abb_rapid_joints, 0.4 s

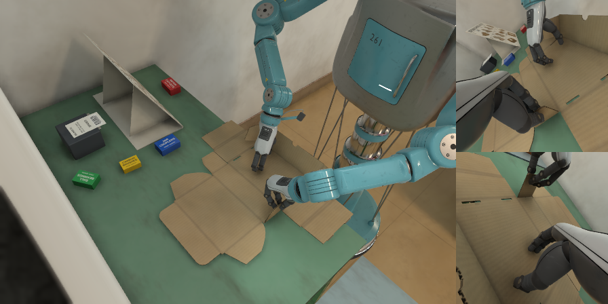R joints 65 25 -101 85 37 -45 54, 466 -65 21, -10 -6 -99, 86 49 -11, 59, tips 15 8 125, 21 79 125, 5 86 124. L joints 55 16 -53 47 81 -61 -65, 555 111 62, 1 0 -100, -24 97 0, 0, tips 16 -29 123, 20 -41 122, 3 -43 124. Torso joints 410. Base. Camera 961 472 849, -37 -56 -74, -85 53 2
T_ROB_R: MoveAbsJ [64.7,24.9,-100.8,85.5,37.2,-45.4,54.1], vmax, fine, tool0;
T_ROB_R: g_MoveTo 59.4;
T_ROB_R: Set_thumb [15.0,8.0,124.6];
T_ROB_R: Set_index [20.6,78.8,125.0];
T_ROB_R: Set_middle [4.8,86.1,124.5];
T_ROB_L: MoveAbsJ [55.1,15.9,-53.0,47.3,81.0,-60.9,-65.2], vmax, fine, tool0;
T_ROB_L: g_MoveTo 0.0;
T_ROB_L: Set_thumb [15.6,-29.5,123.1];
T_ROB_L: Set_index [20.3,-41.1,122.1];
T_ROB_L: Set_middle [3.2,-43.5,123.7];
Set_torso [409.6];
Set_base [0.0,0.0,0.0];

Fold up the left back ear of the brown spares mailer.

T_ROB_R: MoveAbsJ [64.5,23.8,-101.7,83.0,40.2,-44.9,52.1], vmax, fine, tool0;
T_ROB_R: g_MoveTo 70.5;
T_ROB_R: Set_thumb [15.7,7.6,124.3];
T_ROB_R: Set_index [21.8,90.9,125.5];
T_ROB_R: Set_middle [3.8,96.1,127.5];
T_ROB_L: MoveAbsJ [47.1,26.1,-58.0,74.4,71.4,-52.0,-55.1], vmax, fine, tool0;
T_ROB_L: Set_thumb [18.8,-55.2,113.2];
T_ROB_L: Set_index [18.7,-27.9,115.4];
T_ROB_L: Set_middle [5.5,-36.9,119.3];
Set_torso [408.7];
